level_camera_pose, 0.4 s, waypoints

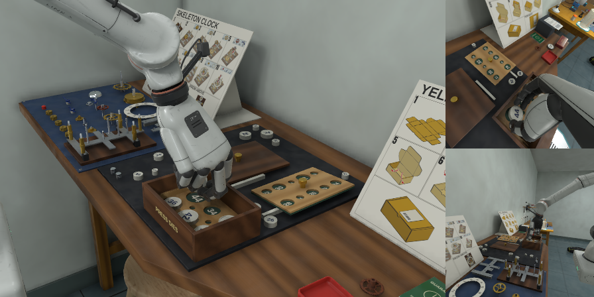R -46 474 812, -16 89 43, 70 41 -59, 37, tips 22 36 176, 34 94 178, 9 94 178, -14 59 84, -31 57 76. Base. Camera 555, 0 45 89, 100 -1 0
R489619453484589543570541441037t500500500i500500500m500500500r500500500l500500500 B500500500

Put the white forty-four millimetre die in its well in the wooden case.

R489621453485590542570539440023t500504500i500498500m500498499l501500501
